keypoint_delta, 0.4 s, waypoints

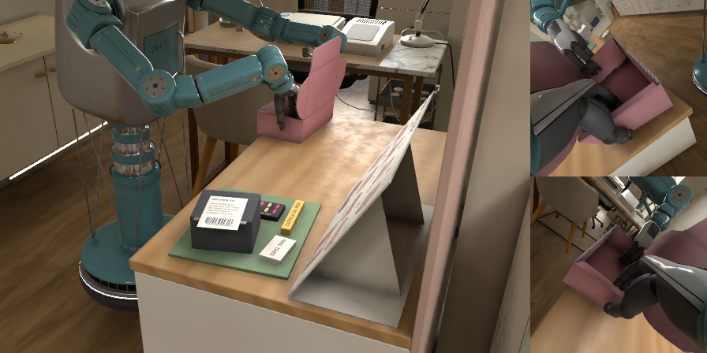R 67 613 1478, 2 100 1, 55 -2 83, 38, tips 15 21 125, 21 72 125, 4 76 126. L 153 647 1637, 3 100 5, 40 -5 91, 45, tips 15 -16 124, 21 -74 125, 4 -77 125. Base. Camera 1486, 0 47 88, 100 -1 0

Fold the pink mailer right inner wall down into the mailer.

R507516507490495487485504479t500500500i501500500m500497499 L499516499496499495508501522t501491499i500494501m500502501 B500500500
